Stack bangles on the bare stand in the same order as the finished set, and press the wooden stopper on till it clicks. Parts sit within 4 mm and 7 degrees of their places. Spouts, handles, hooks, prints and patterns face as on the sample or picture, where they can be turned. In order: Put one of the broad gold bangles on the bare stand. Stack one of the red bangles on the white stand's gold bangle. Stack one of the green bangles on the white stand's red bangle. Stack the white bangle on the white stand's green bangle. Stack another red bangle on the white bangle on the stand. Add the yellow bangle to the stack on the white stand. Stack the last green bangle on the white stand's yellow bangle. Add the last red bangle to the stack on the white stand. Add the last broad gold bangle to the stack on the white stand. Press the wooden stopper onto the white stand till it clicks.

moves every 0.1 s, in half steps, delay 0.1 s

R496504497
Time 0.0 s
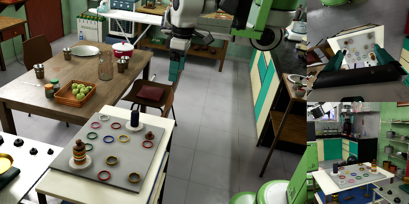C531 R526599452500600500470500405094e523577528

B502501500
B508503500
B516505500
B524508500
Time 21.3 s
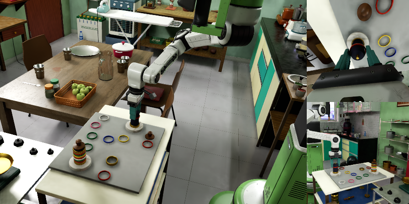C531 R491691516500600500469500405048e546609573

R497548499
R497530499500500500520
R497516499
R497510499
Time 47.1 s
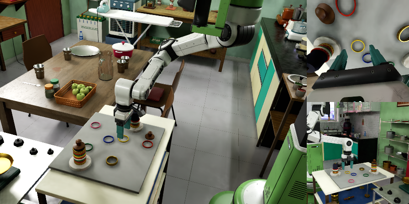C531 R480696491500600500469500405068e526617557

hold
hold
R496516497
R496528497
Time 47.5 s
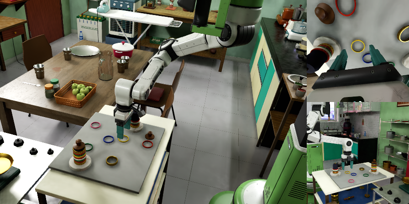C531 R480697491500600500469500405068e527617556

R499538498
R497538499500500500477
R497530499
R497520499
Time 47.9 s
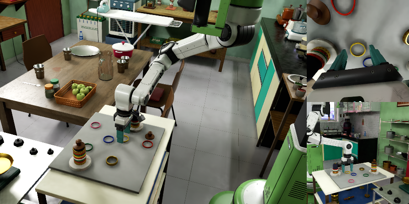C531 R480704491500600500469500405068e528621555

R497512499
hold
hold
hold
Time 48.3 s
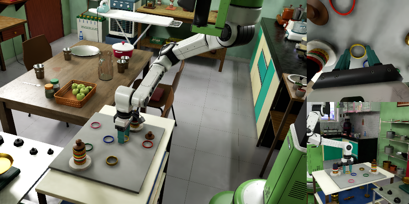C531 R480705491500600500469500405048e528621554

hold
R497504499500500500496
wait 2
R497490499
R497474499
R496448502e506466532
R501428506e505454539
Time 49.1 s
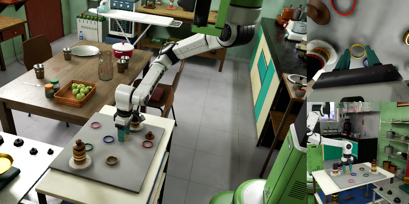C531 R480701491500600500469500405048e527618556

R504412518e517448550
R513412532e529444557
R520424552
R529444570
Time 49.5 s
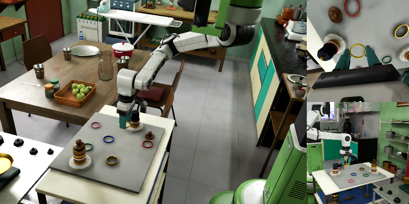C531 R483682497500600500469500405048e531608565

R532468578
R531486574e580464557
R521500554e567472543
R512508534
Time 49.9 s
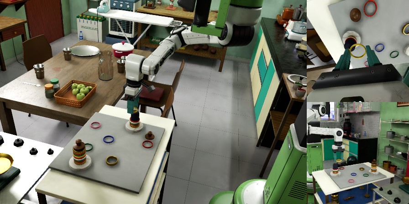C531 R490675512500600500469500405048e543601575

R505512515
R501512506
hold
hold
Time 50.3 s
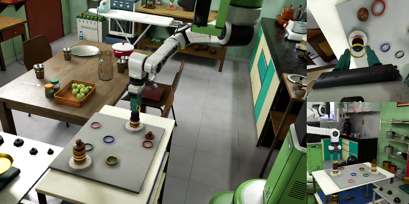C531 R492676516500600500469500405048e546601576

hold
hold
hold
R496502497
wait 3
R497514499
R497526499
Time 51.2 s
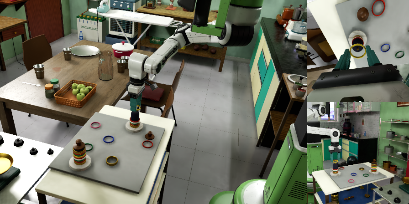C531 R491676516500600500469500405048e546602576

R496536497
R497542499
R497550499
R497552499
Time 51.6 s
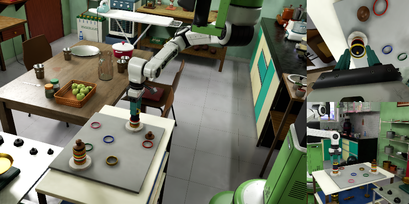C531 R491684516500600500469500405048e546607574

R496542497e517510503
R497530499500500500520
R496518500
hold
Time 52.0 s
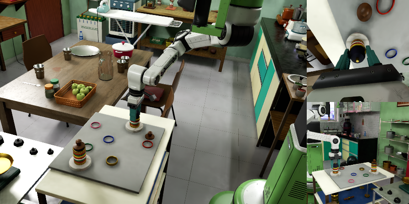C531 R491691516500600500469500405048e546610573

hold
hold
hold
hold
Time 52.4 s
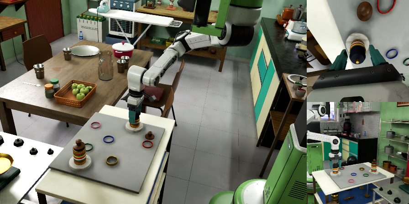C531 R491691516500600500469500405068e546610573

hold
R499492498
R497474499
R495448498
R487432491
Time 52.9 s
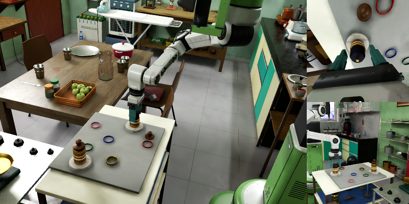C531 R491687516500600500469500405068e546607574

R465442468502498499500e473464504
R439466447502496499500e442478481
R424496434500494500500e432498464
R423518430500494500500e434510454
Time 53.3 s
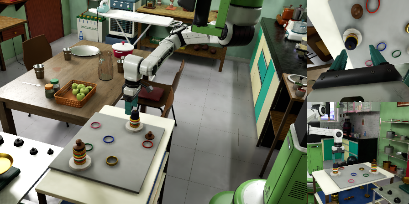C531 R483676508500600500471500404068e532603569

R422532429500494500500e438516448
R421538431500492500500e444518442
R424544434500492500500e450518442
R424546434500494500500e454516440
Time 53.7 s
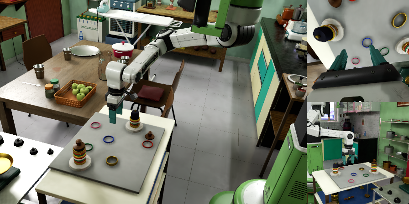C531 R467682494501600500476500403068e517607554

R424548432501494502500e454514435
R424546434499492503500e458512434
R429542439e466510437
R437538446500496500500e474508441
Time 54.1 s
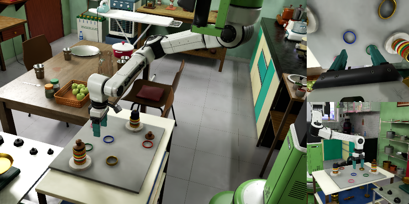C531 R451691480500600500481500402068e505611536

R453530461e483504459
R467520476
R479512488
R488510493
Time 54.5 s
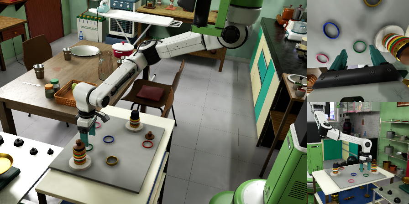C531 R443696473501600500482500402068e500612525

hold
hold
hold
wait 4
R496520500
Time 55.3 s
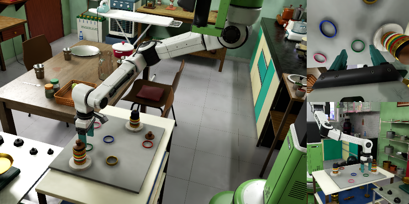C531 R442696473500600500482500402068e500612525

R496532500500498500500
R497540499
R496540497500500500477
R496534497
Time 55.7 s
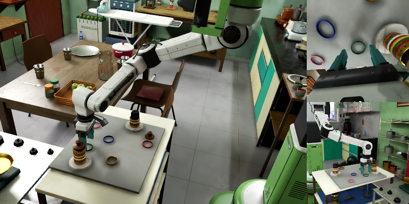C531 R442702473500600500482500402068e501615522

R497522499
R496512500
hold
hold
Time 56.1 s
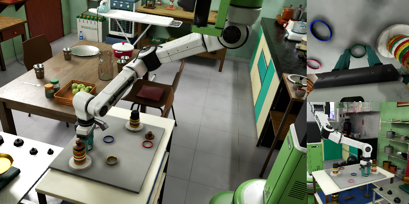C531 R442705473500600500482500402048e502616522

hold
R495506498500500500496
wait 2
R497492499
R498474501e504478542
R510448513e509468566
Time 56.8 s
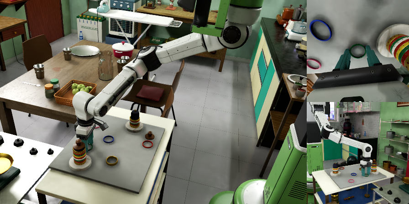C531 R442703473500600500482500402048e501615523

R528434527e520464588
R546432545e535468607
R562442557e549472614
R573456565e563478614
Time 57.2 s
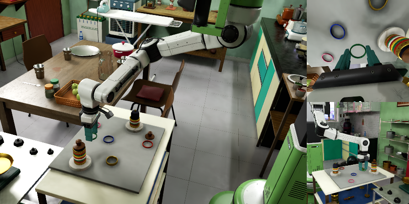C531 R450689480499600500482500402048e507609540

R577466570e572480610
R578474571e580482604
R579478573e586480598
R581480572e593478593
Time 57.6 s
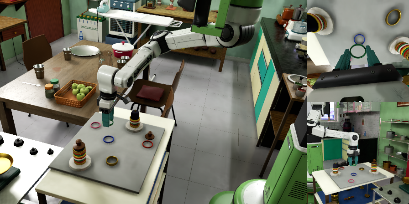C531 R467681495499600500482500402048e521605559

R581482572e599476588
R577486570e601474578
R570490564e599474568
R551496547
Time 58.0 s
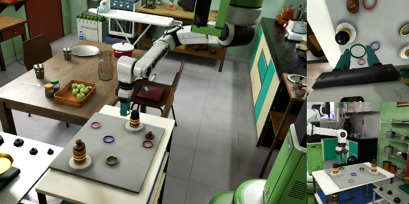C531 R484676510499600500482500402048e539601573

R532502531
R516508515
R505510506
hold
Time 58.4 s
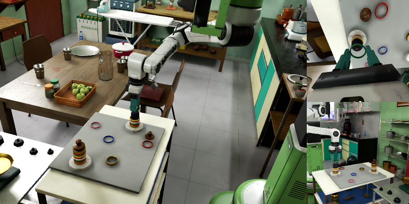C531 R491676515500600500482500402048e545600576

hold
hold
R497512499
R499522498
R500532500
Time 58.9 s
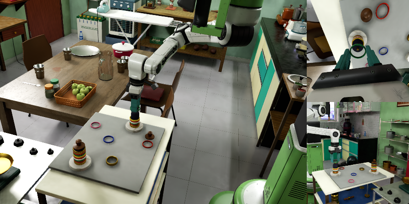C531 R491678516500600500482500402048e545602576

R498540501
R497544499
R496544497
R496536497
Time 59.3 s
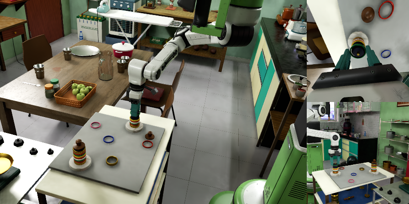C531 R492686516500600500482500402048e546606574

R497526499500500500520
R497514499
R496508500
hold
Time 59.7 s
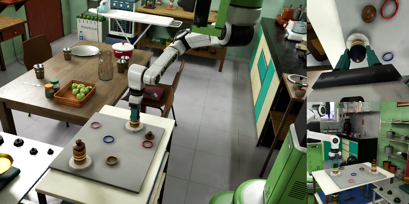C531 R492690516500600500482500402048e546608574

R497506499
hold
hold
hold
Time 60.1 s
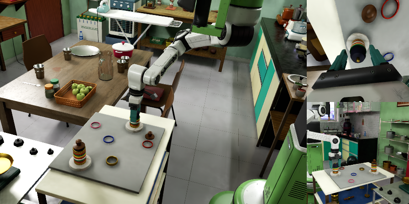C531 R492690516500600500482500402068e546608574

hold
hold
Re514486511
R497502499
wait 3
R497490499
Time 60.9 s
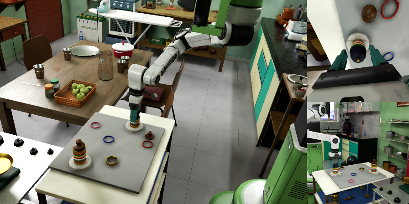C531 R492690516500600500482500402068e546607574

R498472496
R500448491500504500500
R506436484500512500500
R513454472500522500500
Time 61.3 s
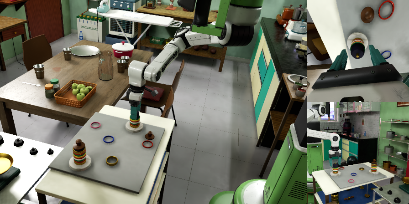C531 R492681515500600500480500402068e546603575

R519484460500532500500e514510502
R519504456500538500500e515528495
R520514457500538500500
R518520458500538500500
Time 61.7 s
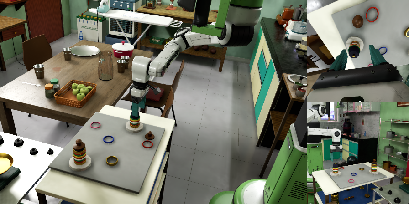C531 R496677507499600500457500410068e545610573

R519524460499538498500
R519526460499538498500
R520526462500538500500
R517528461500538500500
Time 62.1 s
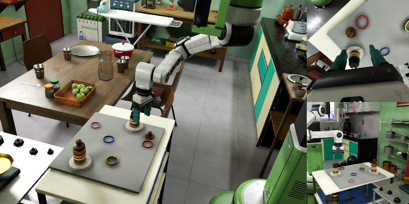C531 R501682499500600500434500425068e547621567

R517528461500538500500e526538481
R516530464502538499500
R516532464500538500500
R517536465500536500500
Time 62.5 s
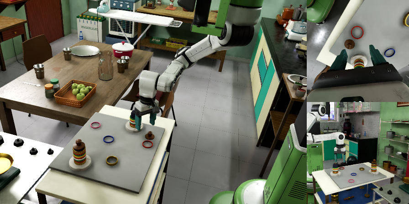C531 R505687491500600500415500447068e550631560

R515536466500532500500
R510536475500522500500
R505534482500512500500
R502524490
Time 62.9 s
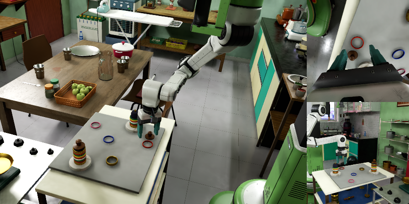C531 R508694485500600500406500465068e554638554

R500514496
R497508499
hold
hold
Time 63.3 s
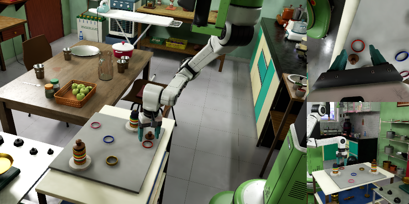C531 R509696484500600500406500466068e554639553

hold
R496516497
R496530497
R497538499e512494512
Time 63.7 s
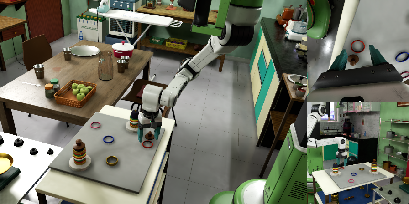C531 R509699484500600500406500466068e554639553

R496536500500500500477
R496530500
R496520497
R497512499
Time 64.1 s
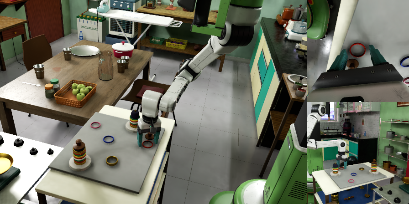C531 R509704484500600500406500466061e555640552

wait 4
R497504499500500500496
hold
hold
R496490497
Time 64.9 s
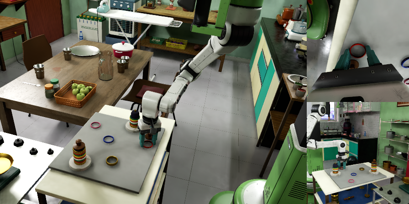C531 R509705484500600500406500466048e555640553

R496472500
R488446512
R480428527e503466539
R469422548e503456547
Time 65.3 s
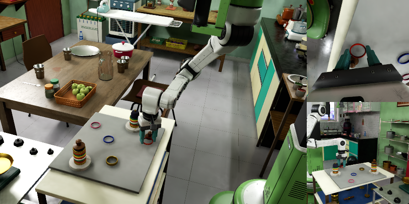C531 R507696486499600500406499466048e554637556

R461426563e510450553
R454436575e517448554
R451446579e519448551
R451456579e522450547
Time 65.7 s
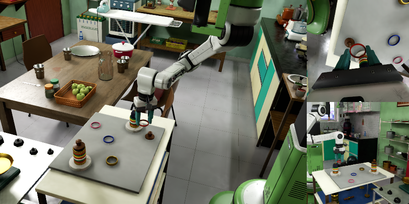C531 R500681500500600500406499466048e553627564

R454466575
R465488556
R477506535
R487514515
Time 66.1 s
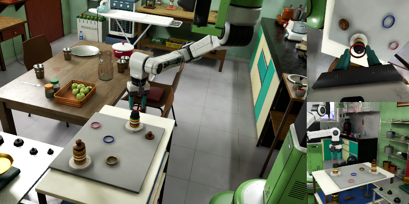C531 R492675514500600500406500466048e555621569

R493512503
hold
hold
hold
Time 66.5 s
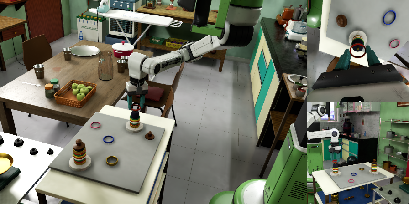C531 R491676516500600500406500466048e555622569

R497512499
R497522499502500499500
R497532499
R497536499
R497538499
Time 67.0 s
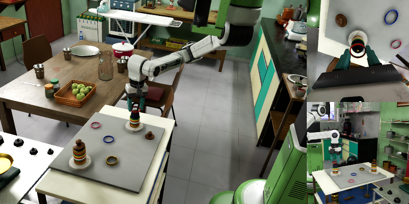C531 R491681516500600500406500466048e556624568

R497540499e522504505
R496532497
R497522499500500500520
R497514499
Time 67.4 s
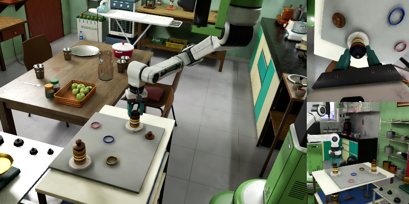C531 R491687516500600500406500466048e556625567

hold
R497506499
hold
hold
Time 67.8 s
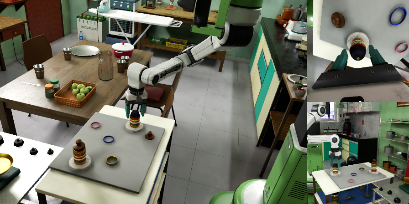C531 R492688516500600500406500466068e557626567

hold
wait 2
R497488499
R496472495
R490456478500498500500
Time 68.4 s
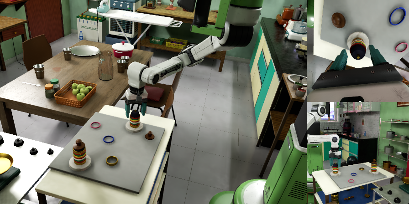C531 R491685516500600500406500466068e556625567

R483450455500494500500e472482502
R475472423500484500500e449492486
R469502402500476500500e435504466
R467526394499472498500e434512454
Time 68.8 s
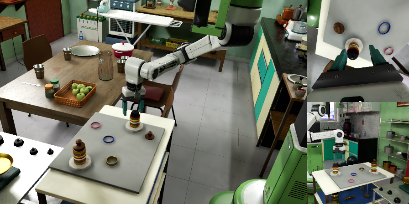C531 R487679501500600500410500456068e543624562

R466534396500472500500e438512449
R466540396500472500500e443512445
R466542396500472500500e446512442
R467544398500472500500e449508438
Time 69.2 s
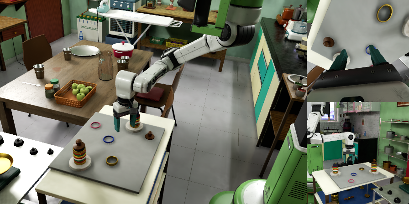C531 R480686480500600501421501439068e527627548

R467544398498472501500e453506438
R468542404498474501500e458504440
R471538414500480500500e466504443
R478530435500488500500e479504461
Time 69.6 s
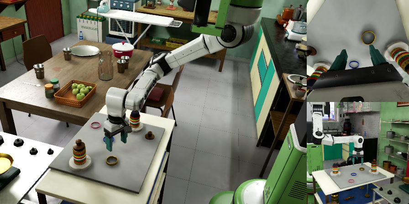C531 R474694460501600500434501425068e515628531

R484520457e493502481
R489512476
R492508488
hold
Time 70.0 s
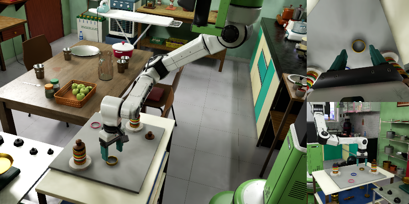C531 R472696454501600500435501424068e512628525

hold
R496504497
hold
R497506499
R496518500
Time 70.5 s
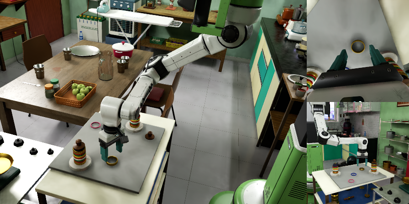C531 R472696453500600500435500424068e512629525

R496530497500498500500
R496536497
R497538499500500500477
R497532499
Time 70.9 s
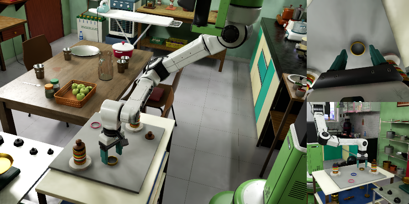C531 R472702453500600500436500423068e514631523

R496522497
hold
hold
hold
